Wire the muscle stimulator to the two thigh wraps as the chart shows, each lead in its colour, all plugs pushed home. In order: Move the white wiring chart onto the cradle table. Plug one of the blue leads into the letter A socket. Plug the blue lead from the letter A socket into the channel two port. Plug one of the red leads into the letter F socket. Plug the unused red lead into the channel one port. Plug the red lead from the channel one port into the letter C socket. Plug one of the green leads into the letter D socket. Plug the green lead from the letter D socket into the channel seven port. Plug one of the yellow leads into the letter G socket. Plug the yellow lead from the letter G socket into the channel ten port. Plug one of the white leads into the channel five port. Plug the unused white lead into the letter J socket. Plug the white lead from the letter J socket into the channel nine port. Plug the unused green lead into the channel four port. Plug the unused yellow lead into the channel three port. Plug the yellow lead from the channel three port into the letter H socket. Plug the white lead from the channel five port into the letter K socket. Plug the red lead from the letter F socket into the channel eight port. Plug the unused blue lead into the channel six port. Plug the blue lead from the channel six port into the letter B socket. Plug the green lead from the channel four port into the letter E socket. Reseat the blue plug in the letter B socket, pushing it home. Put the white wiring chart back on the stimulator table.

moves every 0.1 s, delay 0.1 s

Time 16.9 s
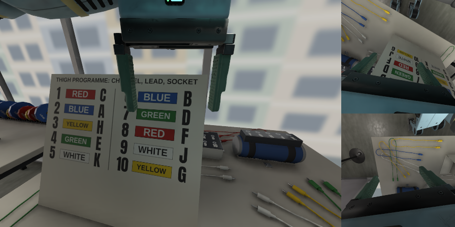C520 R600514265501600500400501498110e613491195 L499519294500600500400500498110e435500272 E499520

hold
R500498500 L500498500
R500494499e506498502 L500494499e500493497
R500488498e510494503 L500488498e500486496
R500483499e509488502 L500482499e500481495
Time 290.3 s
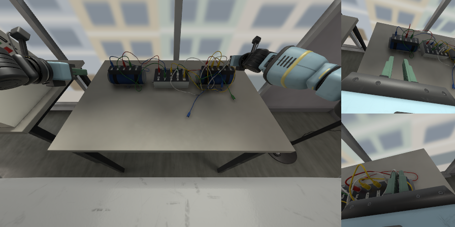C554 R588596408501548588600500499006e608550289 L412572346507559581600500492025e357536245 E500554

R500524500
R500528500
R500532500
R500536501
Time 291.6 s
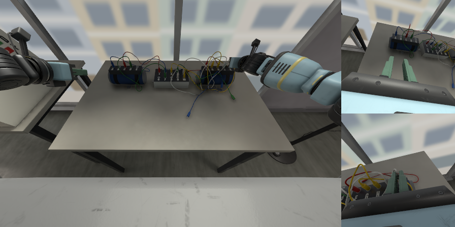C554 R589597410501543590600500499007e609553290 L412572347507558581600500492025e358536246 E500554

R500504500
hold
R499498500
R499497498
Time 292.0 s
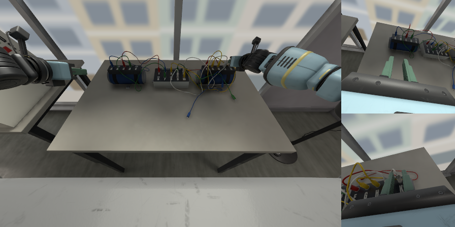C554 R588597407501550587600500499022e608549288 L412572346507559581600500492025e357536244 E500554

R500495491
R500493484
R500494487
hold
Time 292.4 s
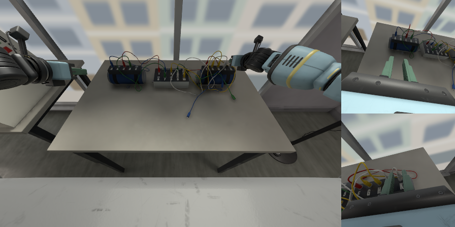C554 R588595404501550587600500499022e612548285 L412572346507559581600500492025e357536244 E500554

hold
hold
hold
hold
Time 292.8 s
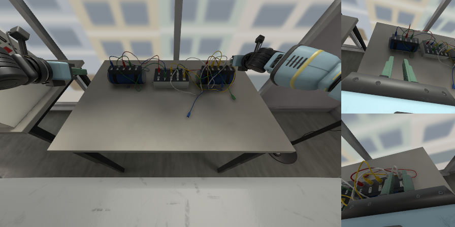C554 R588594403501550587600500499022e613547285 L412572346507559581600500492025e357536244 E500554

R500501500500500500497
R500501500500500500497
R500502501
R500505503
R500508504
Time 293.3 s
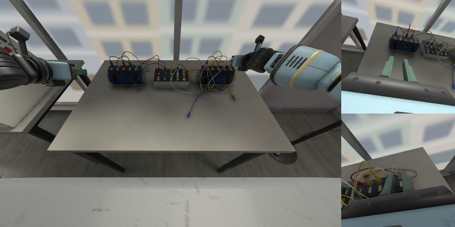C554 R588594403501550587600500499019e613548285 L412572346507559581600500492025e357536244 E500554

R500510505
R500511506
R500511506
R500509505
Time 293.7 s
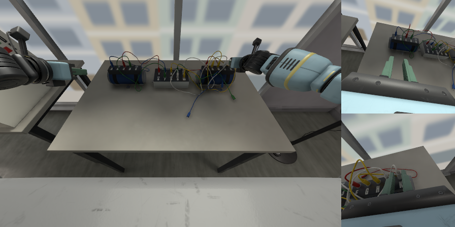C554 R588598405501550587600500499019e610550287 L412572346507559581600500492025e357536244 E500554

R500508504
R500505503
R500502502
hold
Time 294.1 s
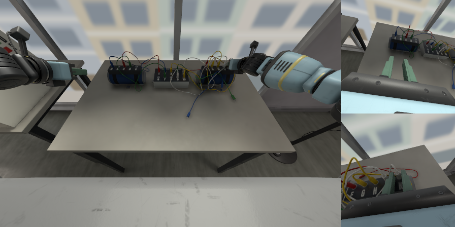C554 R588601407501550587600500499019e608552288 L412572346507559581600500492025e357536244 E500554

R500501500
R500501500500500500481
hold
hold
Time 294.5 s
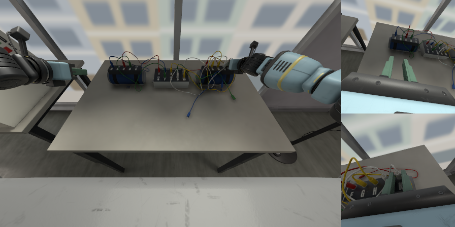C554 R588602407501550587600500499018e608552288 L412572346507559581600500492025e357536244 E500554

hold
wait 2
R500498500
R500495500
R500492500
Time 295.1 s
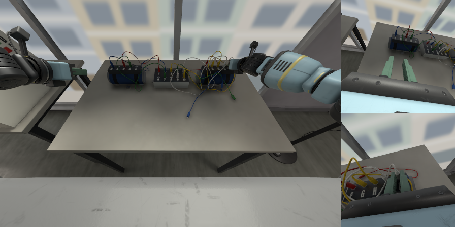C554 R588602407501550586600500499011e608552288 L412572346507559581600500492025e357536244 E500554

R500489500
R500487500
R500491500
R500495500
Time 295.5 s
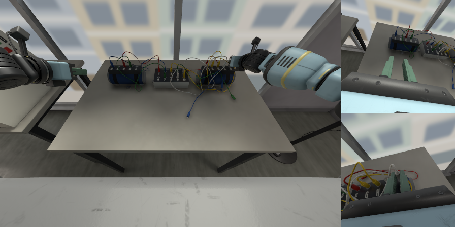C554 R588597407501550587600500499011e608550288 L412572346507559581600500492025e357536244 E500554

R501494500
R501493499
R500492499
R500493500
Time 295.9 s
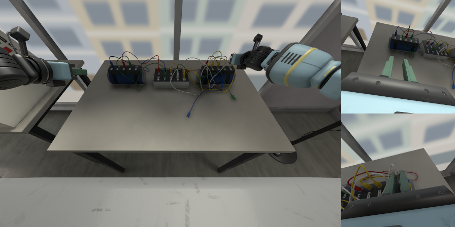C554 R588594407501550587600500499011e609548288 L412572346507559581600500492025e357536244 E500554

R500495501
R500497500
R499499500
hold
